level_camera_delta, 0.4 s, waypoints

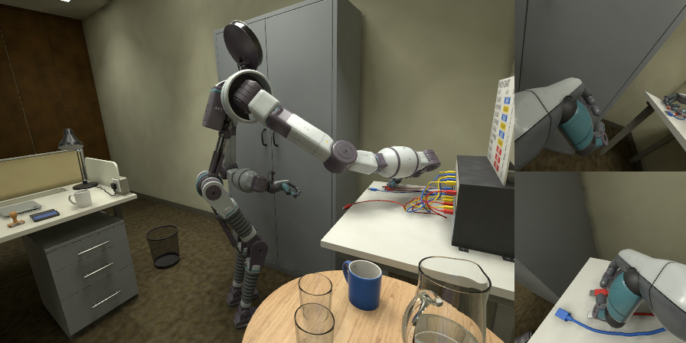R 678 463 1311, -60 78 20, 44 11 89, 7, tips 24 39 133, 26 77 135, 9 54 93. L 211 495 1373, 82 49 -28, -32 -1 -95, 5, tips 24 -40 133, 26 -77 135, 8 -54 93. Base. Camera 1251, -2 24 97, 100 7 0

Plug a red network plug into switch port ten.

R498503502500500500494t500505500i501491500m500500499 L500500500t500500500i499500501m500500500 B500500500
